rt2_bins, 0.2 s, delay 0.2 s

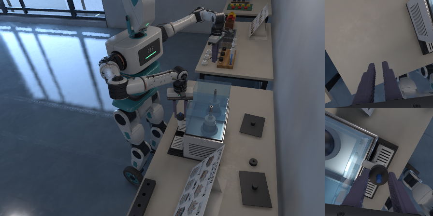R 435 -155 984, 0 0 -100, -85 -52 0, 40. L 420 300 1100, 0 0 -100, 0 -100 0, 16. Base. Camera 922 -961 1809, -47 62 -63, 83 56 -6

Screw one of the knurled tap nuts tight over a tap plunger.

0 128 128 128 127 128 75 155 128 128 128 128 128 128 224 128 128 128
